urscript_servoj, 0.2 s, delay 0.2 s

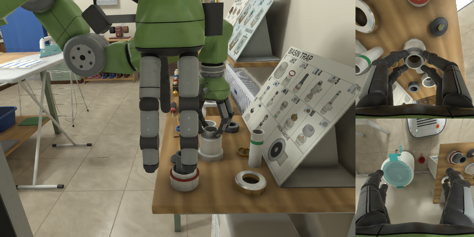R joints -2 -54 92 80 107 163 27, 364 -187 264, 0 0 -100, 14 99 0, 126, tips 18 -74 147, 18 74 147, -18 74 147, -18 -74 147. L joints -6 5 13 87 132 132 103, 483 157 87, 0 0 -100, -83 56 0, 28, tips 18 22 147, 18 -22 147, -18 -22 147, -18 22 147. Torso joints 830. Base. Camera 348 -464 394, 6 91 -40, 100 -8 -3
servoj([-0.0397, -0.9412, 1.5990, 1.3993, 1.8624, 2.8417, 0.4690]) # right
rq_move(0) # right
set_thumb([0.018, -0.074, 0.147]) # right
set_index([0.018, 0.074, 0.147]) # right
set_middle([-0.018, 0.074, 0.147]) # right
set_ring([-0.018, -0.074, 0.147]) # right
servoj([-0.1012, 0.0831, 0.2198, 1.5199, 2.3000, 2.2976, 1.8027]) # left
rq_move(198) # left
set_thumb([0.018, 0.022, 0.147]) # left
set_index([0.018, -0.022, 0.147]) # left
set_middle([-0.018, -0.022, 0.147]) # left
set_ring([-0.018, 0.022, 0.147]) # left
set_torso([0.830])
set_base([0.000, 0.000, 0.0000])

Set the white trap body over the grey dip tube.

servoj([-0.1011, 0.0832, 0.2123, 1.5194, 2.3126, 2.2793, 1.8140]) # left
rq_move(250) # left
set_thumb([0.018, -0.004, 0.136]) # left
set_index([0.018, 0.014, 0.130]) # left
set_middle([-0.018, 0.014, 0.130]) # left
set_ring([-0.018, -0.014, 0.130]) # left
set_base([0.000, 0.000, -0.0001])
